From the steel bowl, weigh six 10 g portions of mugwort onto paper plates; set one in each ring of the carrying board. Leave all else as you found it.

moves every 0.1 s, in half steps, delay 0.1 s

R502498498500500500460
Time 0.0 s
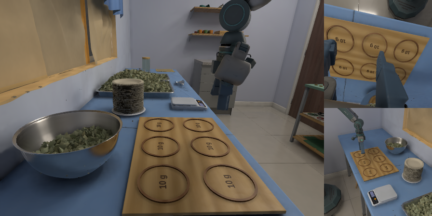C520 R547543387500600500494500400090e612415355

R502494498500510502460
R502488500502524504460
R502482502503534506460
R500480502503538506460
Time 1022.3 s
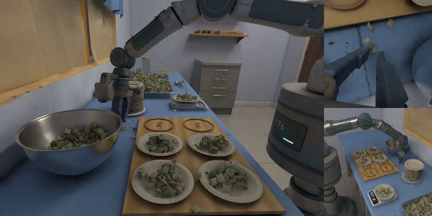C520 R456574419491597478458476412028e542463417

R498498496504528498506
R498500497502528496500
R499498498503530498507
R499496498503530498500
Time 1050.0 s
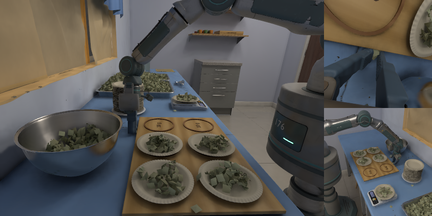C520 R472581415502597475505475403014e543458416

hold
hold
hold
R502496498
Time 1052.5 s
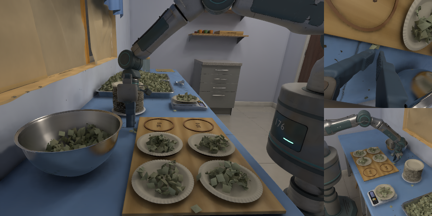C520 R470575415502595468505468405009e544457418

hold
hold
R504500494508500500508
R507502488516500501516
R509502484522500503500
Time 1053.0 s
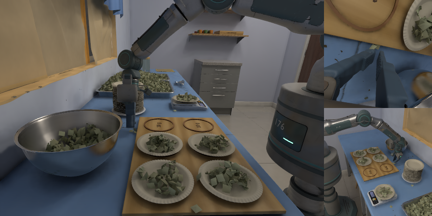C520 R470575415502596471505471405011e544457418

R507500484522500503515
R509500486522500501500
R507502486522500501500
R506514492
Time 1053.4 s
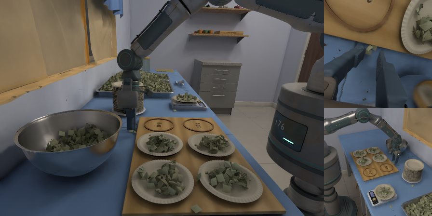C520 R472575412501599485505485401034e544452411

R504524496506500500500
R502526502
R502518500500498500490
R502506506496498500500
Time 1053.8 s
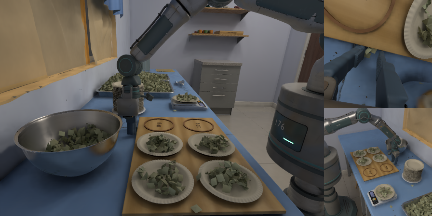C520 R472580412501599490505490401034e543454408

R501498512490500500483
R501496514486502499500
R501498510482500499494
R502498508478500501500
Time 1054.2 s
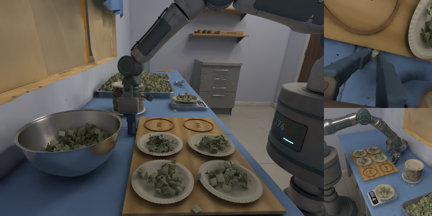C520 R472581414502599483505483402013e543456412

R502496508474500501497
R502496506472500499500
R502498504470500499500
R502498502472500499500
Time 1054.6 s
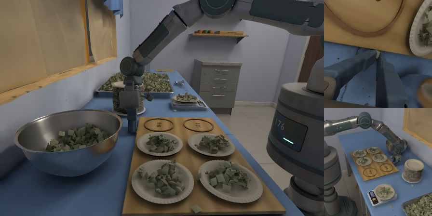C520 R472581415503594466505466406006e543461418

R502498502476500501500
R502496500
R502496498494500500503
R502496496500500500503
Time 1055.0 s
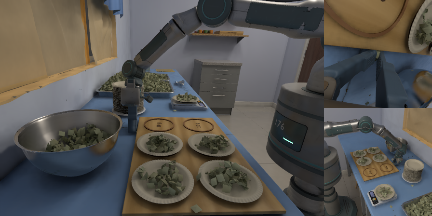C520 R472581416503588453505453412006e544467424

R502498498500500500503
hold
hold
hold
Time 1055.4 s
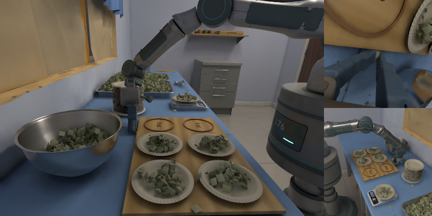C520 R472581416503588453505453412008e544467424

hold
R502498498500500500503
R502498498500500500503
R502498498500500500496
hold
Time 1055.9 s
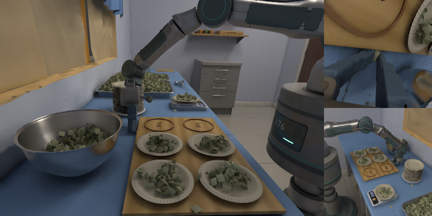C520 R472581416503588453505453412011e544468424

hold
hold
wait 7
R502492498
R502486498
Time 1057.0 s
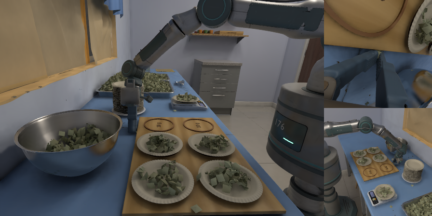C520 R472581416503588453505453412002e544468424

R500480500
R498476500
R496472498
R494470498
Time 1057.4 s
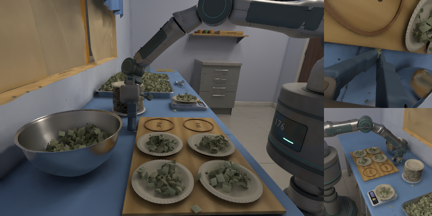C520 R471578416503588453505453412002e544466424

R498480498
R500490498
hold
hold
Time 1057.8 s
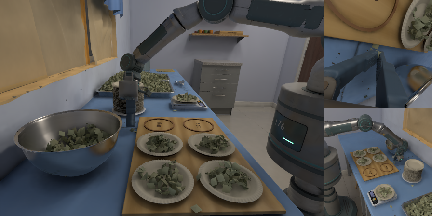C520 R470575416503588453505453412002e544464424

hold
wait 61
R506492506502506500500
R507484514502510500500
R513472527502518500500
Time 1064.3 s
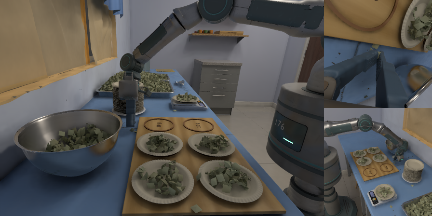C520 R470574416503588453504453412002e544463424

R515466536502524500500
R521458548504532500500
R523452555506538500500
R525448559506540499500
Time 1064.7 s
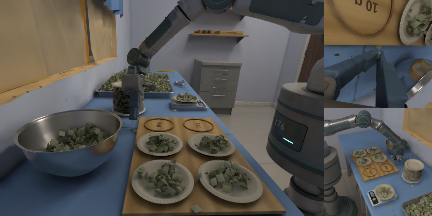C520 R473569423495589455490455412002e548454427

R527450558506540499500
R528456557503540497500
R530462557505540496500
R531470557506540498500
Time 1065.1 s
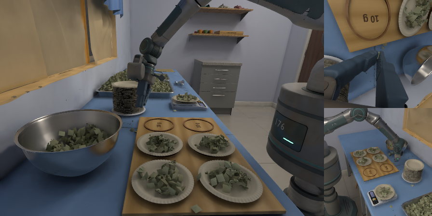C520 R478559435484591461465458417002e556440432

R531476556505538497500
R532484553505538497500
R535490554505540497500
R536494551505540496500
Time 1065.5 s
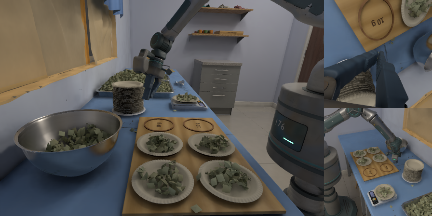C520 R484555447476592469443461428002e563432435

R538496552504540496500
R537500551504540496500
R539502550503540497500
R540504550502538497500
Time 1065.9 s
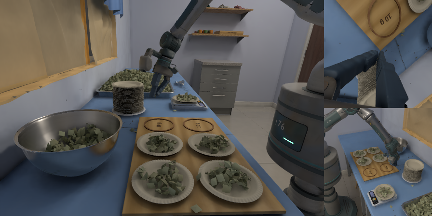C520 R491555458471593479424464446002e568427437

R541504548503538495500
R541504546503540495500
R544502545504540495500
R545504546504540495500
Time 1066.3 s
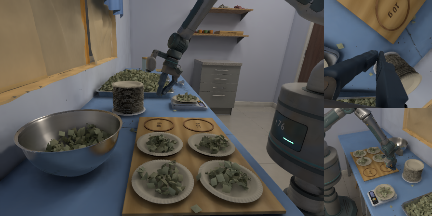C520 R498556468469594488411466469002e572424440

R544502545504540495500
R544504544501540494500
R547502542501540494500
R548502541500540494500
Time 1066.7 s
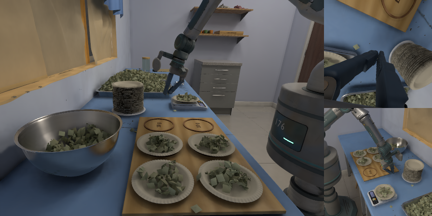C520 R507557477470595498405470494002e575422442

R549502539502540496500
R549504536502540496500
R550504537501540494500
R551504535499540494500
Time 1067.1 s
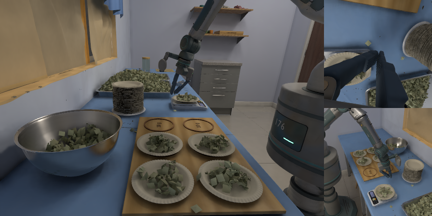C520 R516558486473596506406472521002e579421445

R552504534498540494500
R553502533499540496500
R551502534500540496500
R551506531500540496500
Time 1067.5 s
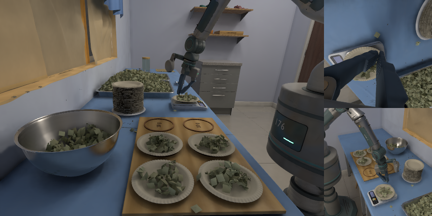C520 R526559493479597511415476546002e582420448

R552512528498538494500
R544528522498532497500
R531540515499524498510
R514532509500512497500
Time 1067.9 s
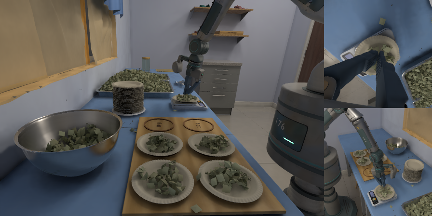C520 R535562499484598514429479567002e584422451

R500510508501504499522
R495494509
R493490507500500500510
R493488507
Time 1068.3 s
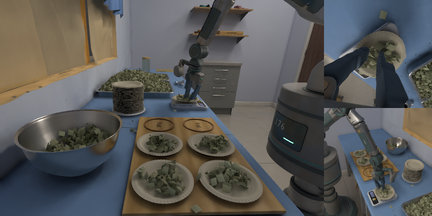C520 R536567501486598515433479571024e583425453

R493490507
hold
hold
hold
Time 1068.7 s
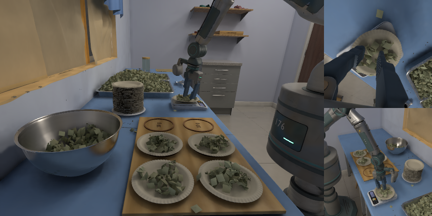C520 R535565503486598515433480571034e583425453

hold
hold
hold
R500470494501498501491
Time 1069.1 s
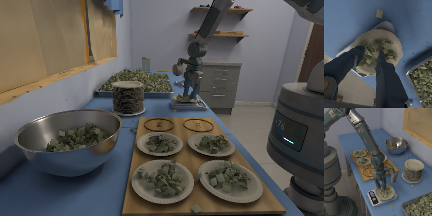C520 R535565503486598515433480571034e583425453

R501448482501498501490
R500450445501492501500
R502476408500488500500
R504492387500484500500
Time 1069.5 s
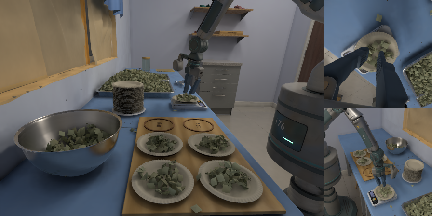C520 R535559499485598515431479569024e585419449

R509496383500482500500
R516498382500482500500
R518498389501484502500
R513498427500490503500
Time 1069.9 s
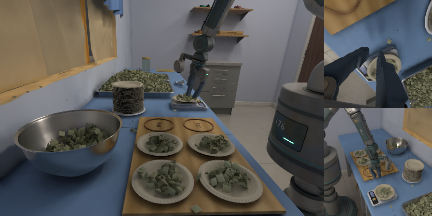C520 R536558476483598514424478561024e584412438

R507498470498496501500
hold
hold
hold
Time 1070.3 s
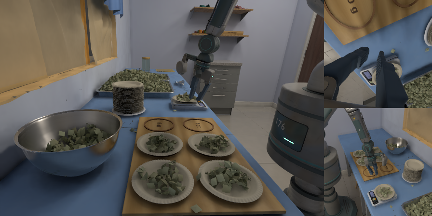C520 R537558467482597514421477557024e584410434

hold
R478512514498486497503
R455528530496472495504
R442540540495464493500
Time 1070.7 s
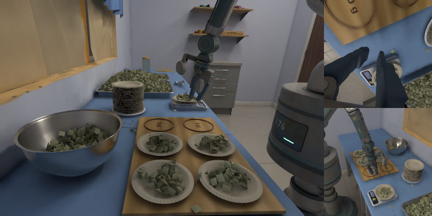C520 R536559468482598513419478555024e583411435

R444538539496464493500
R445536538497464495500
R445536540498466495504
R446536539498466494500
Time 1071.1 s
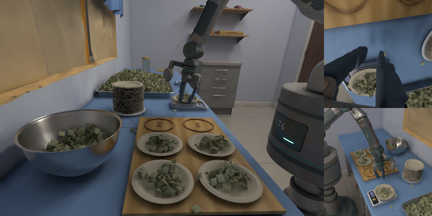C520 R524567476485599505407484534028e575423442

R448536537498468494500
R467544525499478496500
R487548508
R502538498
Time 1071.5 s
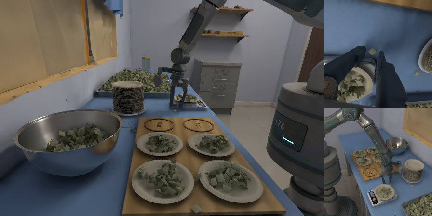C520 R514575483490599501402490514032e568436448

R504522497503500504490
R504506497503500508500
R508500497501500510484
R509498495502500514500
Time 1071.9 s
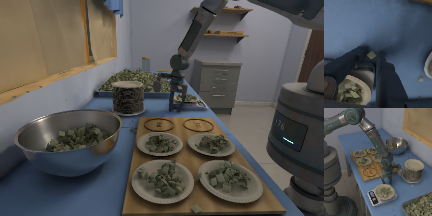C520 R514581483488599502402488513023e567440449

R510498499502500516500
R508498499502502516500
R506498499502502514496
R504498497502500514500
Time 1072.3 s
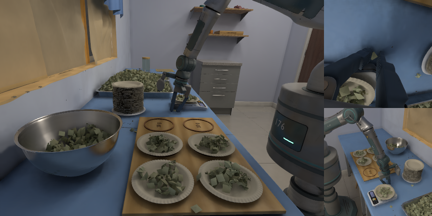C520 R516581483478598503403478513016e569437450

R506498497502500512500
R506498499501500508500
hold
hold
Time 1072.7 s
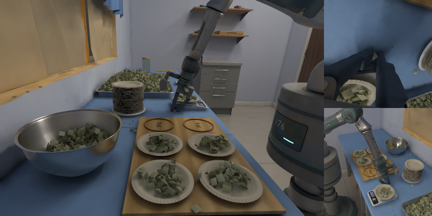C520 R516581483471596504405471513012e571436451

hold
hold
hold
hold
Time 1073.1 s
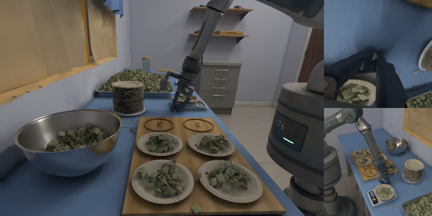C520 R516581483471596504405470513012e571436452

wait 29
R502498498500500500508
R499496496499500496500
R499494496499500492522
R498494498499500490500
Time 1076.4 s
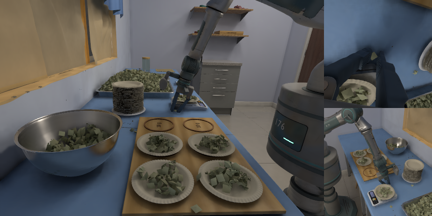C520 R516581483472596504405472513022e571436451

R506504497496500488500
R506506499499500492500
R506504499499500496500
hold
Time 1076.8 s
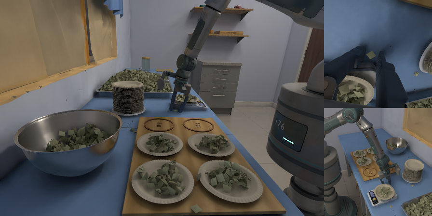C520 R515580483478597503403478513032e570437450

hold
R506504497499500496497
R508504499499500490492
R508504499498500488500
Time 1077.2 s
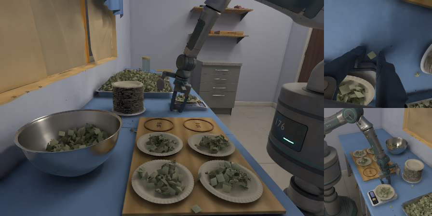C520 R516581483480598503403480513025e569437450

R506500499499500490496
R504498497500500498500
R504498499
R504498499501500504500
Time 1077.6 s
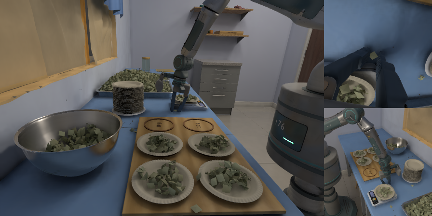C520 R516581483485599502402485513021e568438450

hold
hold
hold
R502498498499500490500
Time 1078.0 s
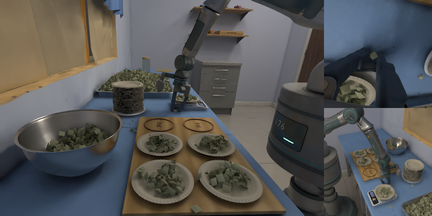C520 R516581483484599502402483513021e569438450

R502498498498500482500
R500498498497500476500
R500498498497500478500
R502498500500500484500
